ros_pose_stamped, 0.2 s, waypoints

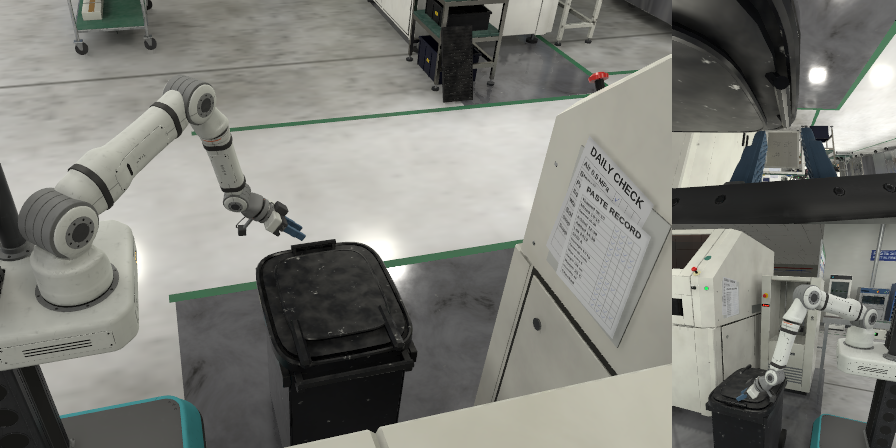R 607 352 677, 76 -6 -65, 0 100 -9, 36. Camera 306 -1070 1824, 22 76 -61, 97 -26 3
pose: {position: {x: 0.6069, y: 0.3518, z: 0.6767}, orientation: {x: -0.020, y: 0.907, z: -0.042, w: 0.419}}
gripper: {position: 0.0355}

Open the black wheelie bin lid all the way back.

pose: {position: {x: 0.6161, y: 0.3512, z: 0.6588}, orientation: {x: -0.020, y: 0.907, z: -0.041, w: 0.419}}
